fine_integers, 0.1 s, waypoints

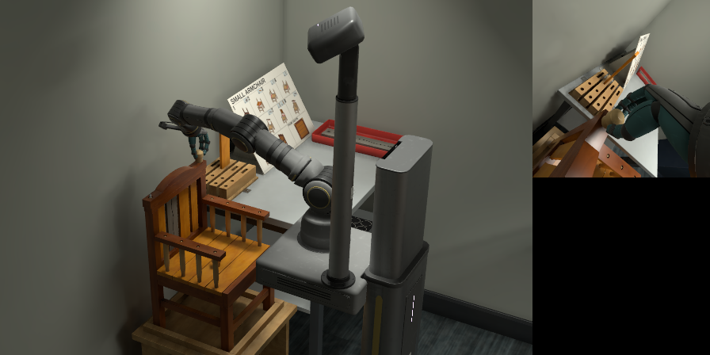R 609 -198 527, 0 -1 -100, 1 -100 1, 23, tips 13 21 105, 18 58 106, 3 55 106. Base. Camera -818 1865 1782, 44 -76 -47, -87 -50 0
60900,-19805,52667,31311,136,25,2304,1297,2091,10461,1788,5768,10569,349,5542,10559,0,0,0

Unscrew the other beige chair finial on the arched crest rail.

60983,-19975,52690,29623,10317,13,861,1319,3195,10226,1763,4881,10368,305,5304,10525,44,26,1
